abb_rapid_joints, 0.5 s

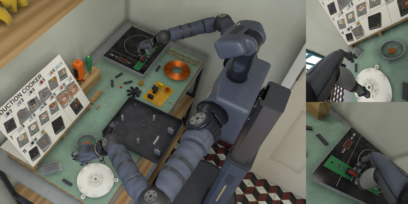R joints 64 56 -85 95 45 -51 55, 593 -302 891, -2 0 -100, 100 -2 -2, 13, tips 15 32 125, 23 60 125, 7 60 125, -10 43 56, -22 42 51. L joints 51 89 -70 122 43 -56 69, 452 420 964, 0 0 -100, -95 -32 0, 96, tips 17 11 124, 23 -104 125, 5 -99 126, -10 -40 66, -21 -39 60. Torso joints 757. Base. Camera -16 934 2253, 24 -57 -79, -87 -48 8
T_ROB_R: MoveAbsJ [64.3,56.4,-84.8,94.5,44.7,-50.6,54.7], vmax, fine, tool0;
T_ROB_R: g_MoveTo 12.6;
T_ROB_R: Set_thumb [14.9,32.4,124.6];
T_ROB_R: Set_index [23.3,59.9,124.9];
T_ROB_R: Set_middle [6.8,60.2,125.1];
T_ROB_R: Set_ring [-10.4,43.0,55.8];
T_ROB_R: Set_little [-22.0,41.7,51.0];
T_ROB_L: MoveAbsJ [51.0,88.7,-70.0,122.3,43.2,-56.5,69.2], vmax, fine, tool0;
T_ROB_L: g_MoveTo 96.0;
T_ROB_L: Set_thumb [17.3,10.7,123.6];
T_ROB_L: Set_index [22.8,-104.2,124.6];
T_ROB_L: Set_middle [4.6,-98.9,125.6];
T_ROB_L: Set_ring [-9.8,-40.1,66.0];
T_ROB_L: Set_little [-21.3,-38.7,59.6];
Set_torso [757.3];
Set_base [0.0,0.0,0.0];

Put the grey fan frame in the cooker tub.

T_ROB_R: MoveAbsJ [64.3,56.3,-84.8,94.2,44.8,-50.5,54.5], vmax, fine, tool0;
T_ROB_R: g_MoveTo 0.0;
T_ROB_R: Set_thumb [16.0,37.4,123.6];
T_ROB_R: Set_index [23.3,56.9,123.9];
T_ROB_R: Set_middle [6.8,57.3,124.1];
T_ROB_R: Set_ring [-10.7,42.6,56.0];
T_ROB_R: Set_little [-21.6,41.7,51.1];
T_ROB_L: MoveAbsJ [51.0,85.2,-69.6,123.5,41.5,-59.5,70.4], vmax, fine, tool0;
T_ROB_L: g_MoveTo 82.2;
T_ROB_L: Set_thumb [15.2,0.2,124.0];
T_ROB_L: Set_index [23.4,-89.5,125.0];
T_ROB_L: Set_middle [5.9,-94.3,125.3];
T_ROB_L: Set_ring [-9.9,-39.9,66.1];
T_ROB_L: Set_little [-21.0,-38.7,59.8];
Set_base [0.1,0.0,0.0];
